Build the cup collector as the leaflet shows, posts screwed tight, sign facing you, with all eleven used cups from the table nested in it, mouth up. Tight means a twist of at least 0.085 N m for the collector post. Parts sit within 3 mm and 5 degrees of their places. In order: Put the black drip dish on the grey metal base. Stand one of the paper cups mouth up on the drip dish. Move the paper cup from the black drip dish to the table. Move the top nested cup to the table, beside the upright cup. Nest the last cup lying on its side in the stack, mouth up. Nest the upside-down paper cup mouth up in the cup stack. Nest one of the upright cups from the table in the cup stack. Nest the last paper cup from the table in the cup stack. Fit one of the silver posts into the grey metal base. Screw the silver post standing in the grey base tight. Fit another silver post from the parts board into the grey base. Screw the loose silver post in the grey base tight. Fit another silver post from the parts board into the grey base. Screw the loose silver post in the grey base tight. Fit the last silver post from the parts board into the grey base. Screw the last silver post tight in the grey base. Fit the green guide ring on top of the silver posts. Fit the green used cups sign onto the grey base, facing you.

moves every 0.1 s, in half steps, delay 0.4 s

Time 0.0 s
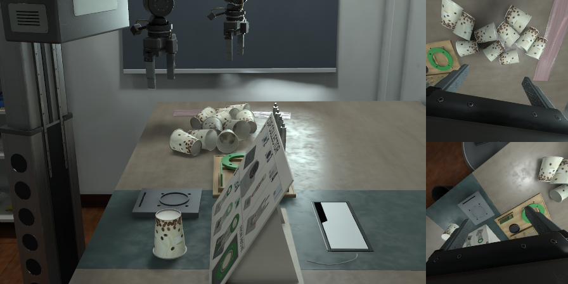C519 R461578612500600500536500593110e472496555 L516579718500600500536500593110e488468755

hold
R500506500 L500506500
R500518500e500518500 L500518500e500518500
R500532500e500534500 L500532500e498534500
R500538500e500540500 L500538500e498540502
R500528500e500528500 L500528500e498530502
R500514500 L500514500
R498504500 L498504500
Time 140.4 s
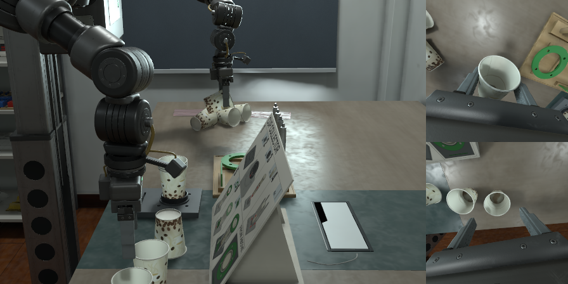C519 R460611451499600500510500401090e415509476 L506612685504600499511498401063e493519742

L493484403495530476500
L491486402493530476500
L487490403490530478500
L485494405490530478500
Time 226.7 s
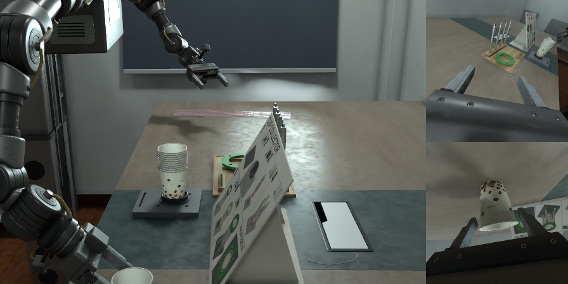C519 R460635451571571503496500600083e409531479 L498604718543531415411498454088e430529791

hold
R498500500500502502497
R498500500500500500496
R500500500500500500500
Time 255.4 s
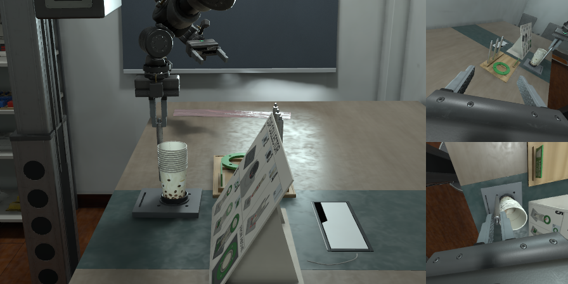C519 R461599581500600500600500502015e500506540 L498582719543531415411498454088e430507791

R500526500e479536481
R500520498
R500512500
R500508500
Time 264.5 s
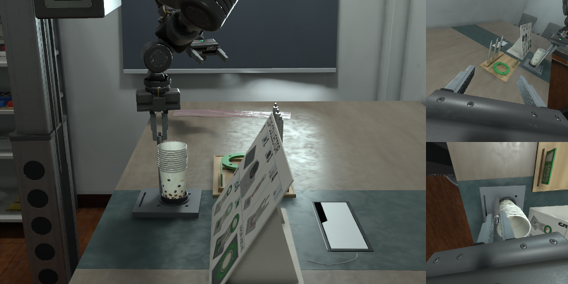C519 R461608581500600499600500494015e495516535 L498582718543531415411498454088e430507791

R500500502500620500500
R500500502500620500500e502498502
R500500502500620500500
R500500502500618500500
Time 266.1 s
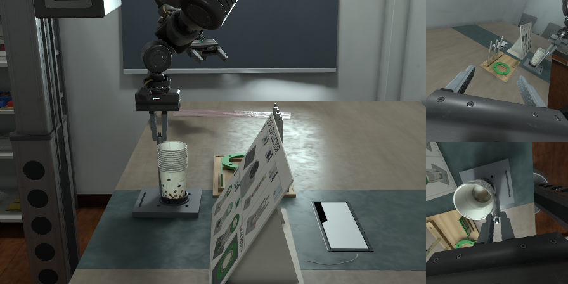C519 R461608581500600500403500526015e496515535 L498582718543531415411498454088e430507791

hold
hold
R500500500500492500500
R500500498500454500500
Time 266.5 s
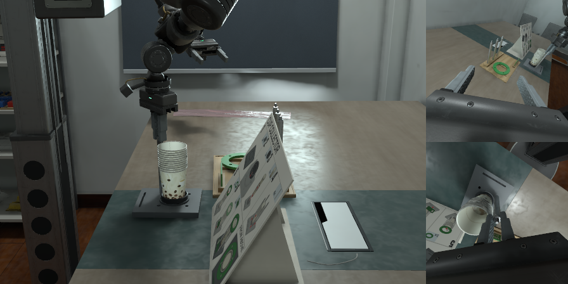C519 R461608581500600500444500583015e496515536 L498582718543531415411498454088e430507791

R500500500500412500500e501498504
R498500500500386500500
R500500500500382500500
R500500498500382500500
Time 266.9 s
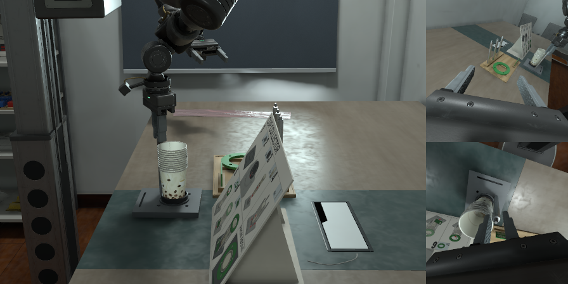C519 R461608581500600501454500589024e496515535 L498582718543531415411498454088e430507791

R500500500500380498500e501500504
R498500500500380498500
R500500500500380500500
R500500500500380500500
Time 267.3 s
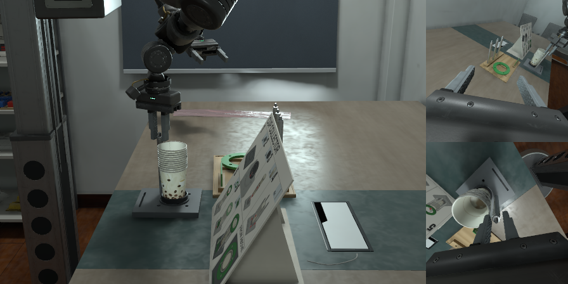C519 R461608581499600500404499528024e495515534 L498582718543531415411498454088e430507791

R500500500500382500500e501498504
R498500500500382500500
R500500500500382500500
R500500500500380500500
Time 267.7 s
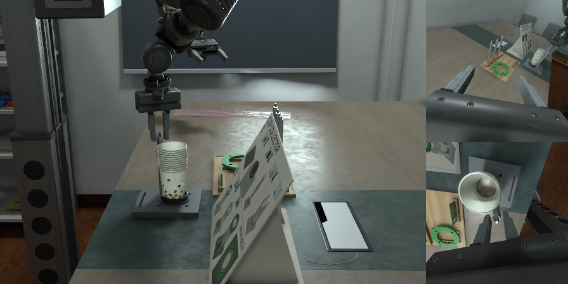C519 R461608581500600500415500448024e495516535 L498582718543531415411498454088e430507791

R500500498500382498500e502498502
R500500498500382498500
R500498500500380500500
R500498500500380500500
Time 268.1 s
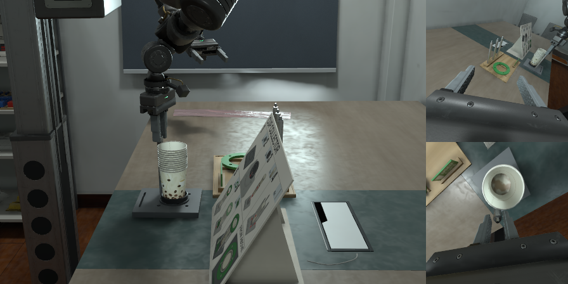C519 R461608581499600500471500404024e496516535 L498582718543531415411498454088e430507791

R500500500500382500500
R500500500500382500500e498500498
R500500500500382500500
R500500500500380500500
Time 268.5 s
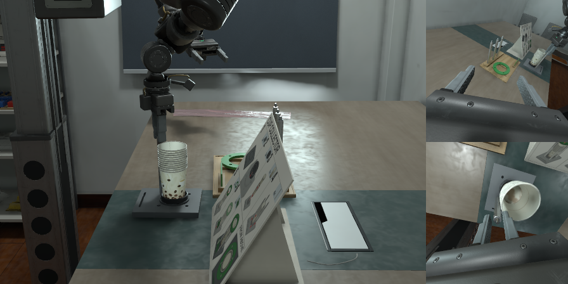C519 R461608581500600500561500420024e496516535 L498582718543531415411498454088e430507791

R498500500500382500500e500500498
R500498500500382500500
R500498500500382500500
R500500500500380500500
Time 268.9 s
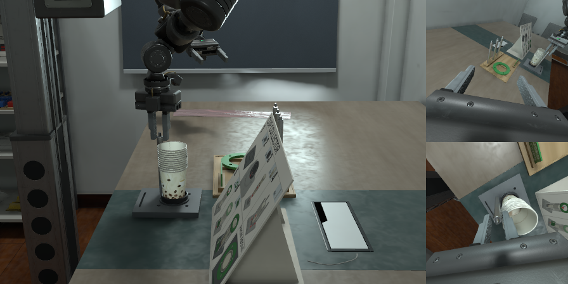C519 R461608581500600500598500481024e495516535 L498582718543531415411498454088e430507791

R500500500500380500500e500500498
R500500500500382500500
R500500500500388500500
R500500500500426500500
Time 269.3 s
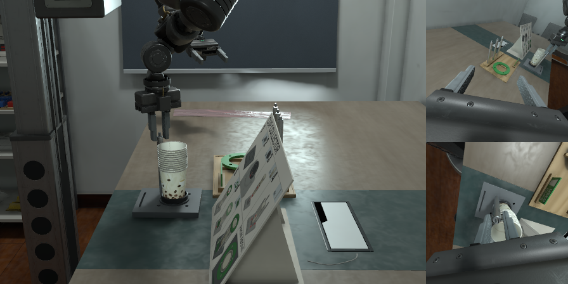C519 R461608581500600500580500560024e495516535 L498582718543531415411498454088e430507791

hold
hold
R500500500500500500476
hold
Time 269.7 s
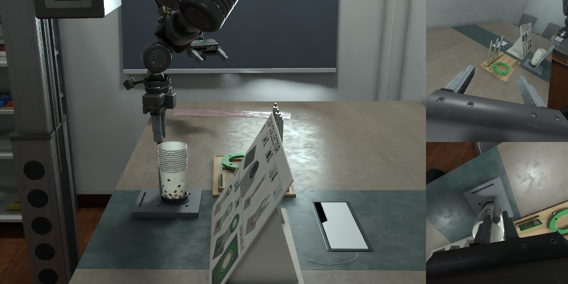C519 R461608581500600500504500600024e495517534 L498582718543531415411498454088e430507791

hold
hold
hold
R500500502
hold
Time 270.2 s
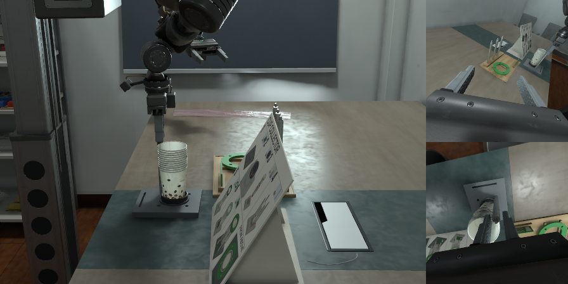C519 R461608581500600500498500600023e495517534 L498582718543531415411498454088e430507791

hold
hold
R500500502500548500500e505496505
R500500502500594500500
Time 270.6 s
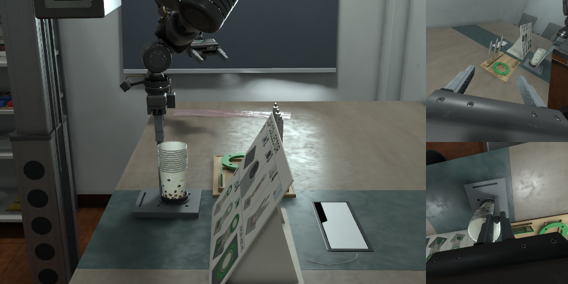C519 R461608581500600500498500600015e495517534 L498582718543531415411498454088e430507791

R500500502500616500500
R500500502500618500500
R500500502500618500500e504498503
R500500502502620500500
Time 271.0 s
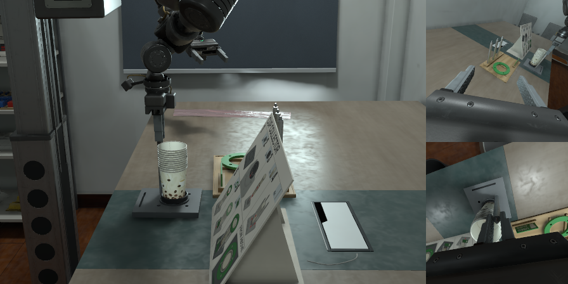C519 R461608581500600500518500598015e495516534 L498582718543531415411498454088e430507791

R500500502502620500500
R500500502500618500500e504496503
R500500502500618500500
R500500502500618500500
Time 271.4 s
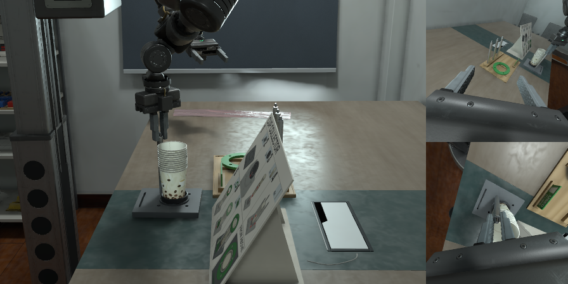C519 R461608581500600500585500553015e495516535 L498582718543531415411498454088e430507791

R500500502500620500500e502498500
R500500502500620500500
R500500502500618500500
R500500502500620500500e502500500
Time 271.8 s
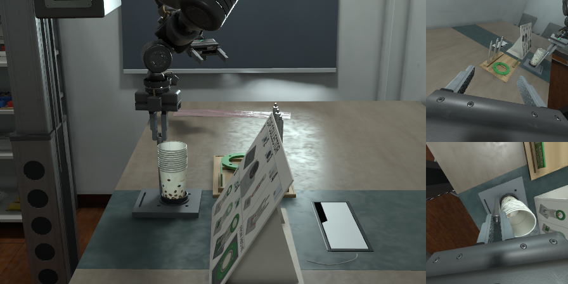C519 R461608581500600500593500464015e495516535 L498582718543531415411498454088e430507791

R500500502500620500500
R500500502500620500500
R500500502500618500500e500498500
R500500502500620500500
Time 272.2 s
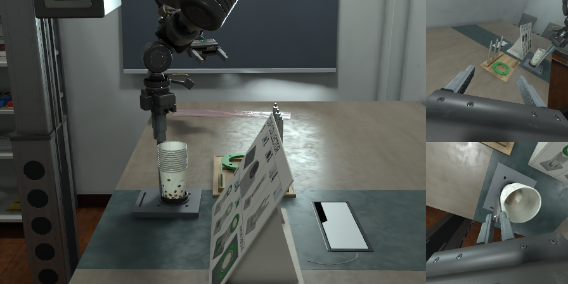C519 R461608581500600500545500411015e495516535 L498582718543531415411498454088e430507791

R500500502500618500500
R500500502500620500500e502498502
R500500502500620500500
R500500502500618500500
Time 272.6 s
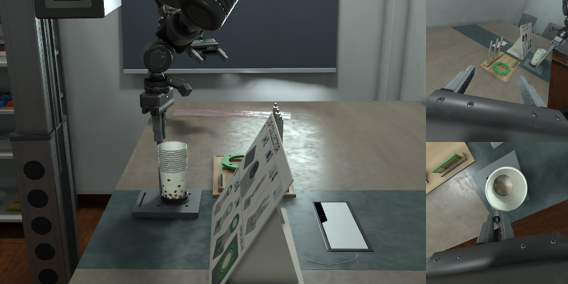C519 R461608581500600500455500411015e496515535 L498582718543531415411498454088e430507791

R500500502500620500500
R500500502500620500500e502498502
R500500502500618500500
R500500502500618500500
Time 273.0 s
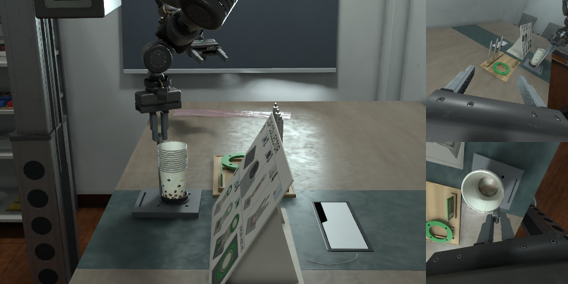C519 R461608581500600500407500464015e496515535 L498582718543531415411498454088e430507791

R500500502500620500500e502500500
R500500502500612500514
R500500502500572500509
R500500502500530500500
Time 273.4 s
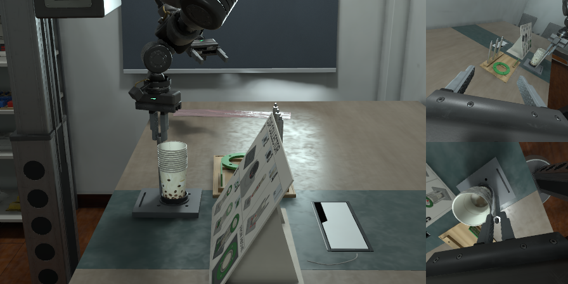C519 R461609581500600500416500554015e496515535 L498582718543531415411498454088e430507791

hold
hold
hold
R500500500500492500500
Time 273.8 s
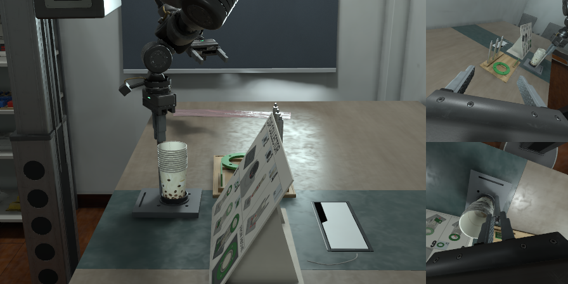C519 R461609581500600500455500589015e496515536 L498582718543531415411498454088e430507791

R500500498500454500500
R498500498500410500500e500498498
R498500500500386500500
R500498500500382500500
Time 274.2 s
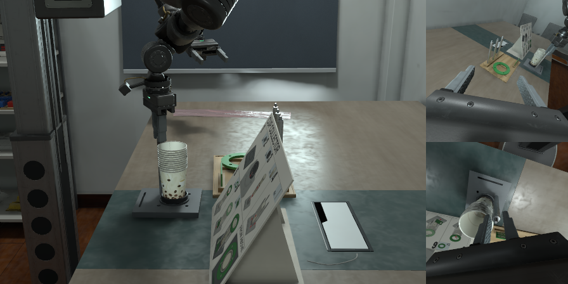C519 R461609581500600500454500589024e496515536 L498582719543531415411498454088e430507791

R500500500500382500500e500500498
R500500500500380500500
R500500500500380500500
R500498500500380500500e502500498
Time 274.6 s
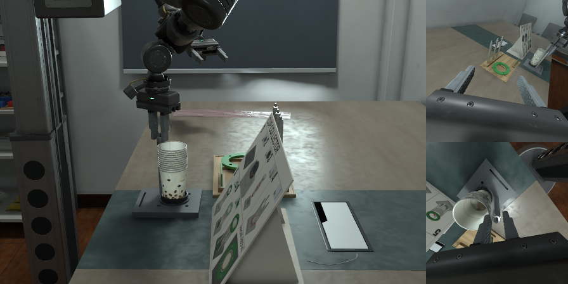C519 R461608581500600500408500538024e496515536 L498582718543531415411498454088e430507791

R500498500500380500500
R500500500500382500500
R500500500500382500500e500498498
R498500498500380500500
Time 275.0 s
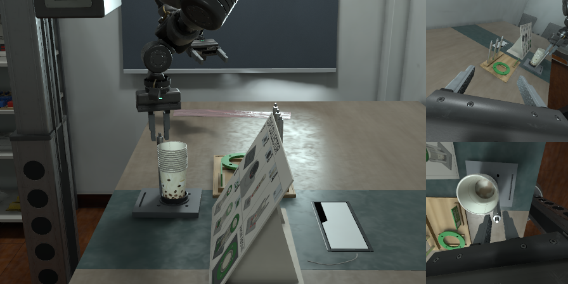C519 R461608581500600500406500467024e496515535 L498582718543531415411498454088e430507791

R500498498500380500500
R500500500500382500500
R500500500500382500500e502500500
R500500500500380500500
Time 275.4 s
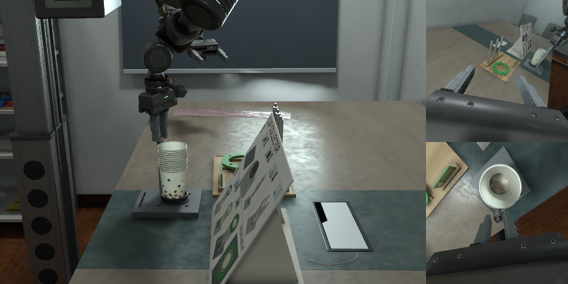C519 R461608581500600500461500408024e496516535 L498582718543531415411498454088e430507791

R500498500500380500500
R498500500500382500500e500500498
R498500500500382500500
R500500500500382500500
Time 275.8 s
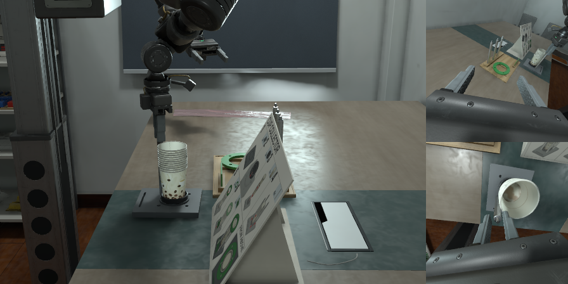C519 R461608581500600500542500409024e496516535 L498582718543531415411498454088e430507791

R500498500500382500500
R500500500500382500500e501500494
R500500500500380500500
R502500500500380500500
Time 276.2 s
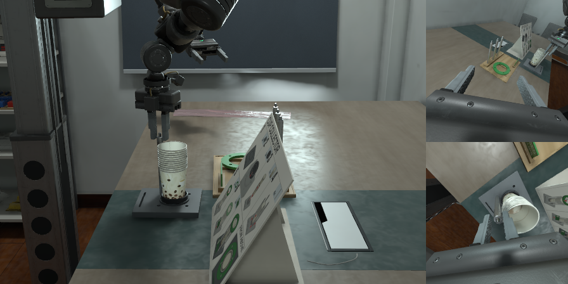C519 R461608581500600499598500481024e496516536 L498582718543531415411498454088e430507791

R500498500500382500500e499498496
R500498498500380500500
R500500500500380500500
R500500500500388500500
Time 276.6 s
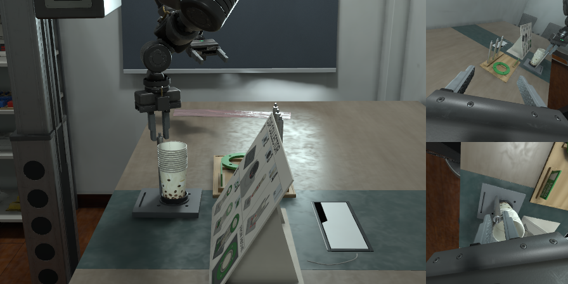C519 R461608581500600500580500560024e495516535 L498582718543531415411498454088e430507791

R500500500500428500500
hold
hold
R500500500500500500476
